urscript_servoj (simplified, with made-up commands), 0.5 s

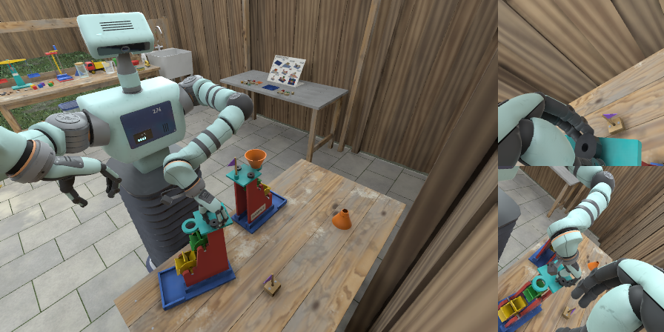R joints 80 76 -42 86 -94 121 96, 437 -283 561, -9 -2 -100, 9 100 -3, 34, tips 13 16 104, 20 63 105, 6 62 105. L joints 99 18 -92 92 96 -107 156, 466 -52 303, 1 -1 -100, -91 -40 0, 25, tips 12 -20 105, 20 -56 106, 6 -58 106. Torso joints 315. Base. Camera 886 -314 867, -57 58 -59, 73 69 -3
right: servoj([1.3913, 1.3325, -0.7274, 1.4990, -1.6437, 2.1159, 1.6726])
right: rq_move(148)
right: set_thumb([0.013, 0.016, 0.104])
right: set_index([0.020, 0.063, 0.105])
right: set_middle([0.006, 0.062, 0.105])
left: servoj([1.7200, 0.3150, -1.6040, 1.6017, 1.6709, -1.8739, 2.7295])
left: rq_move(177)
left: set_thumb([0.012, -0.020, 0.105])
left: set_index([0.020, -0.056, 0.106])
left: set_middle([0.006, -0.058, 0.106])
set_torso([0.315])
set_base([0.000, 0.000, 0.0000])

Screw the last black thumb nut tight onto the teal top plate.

left: servoj([1.7186, 0.3171, -1.6042, 1.6077, 1.6671, -1.8709, 2.7271])
left: rq_move(236)
left: set_thumb([0.016, -0.049, 0.094])
left: set_index([0.018, -0.040, 0.100])
left: set_middle([0.005, -0.043, 0.100])
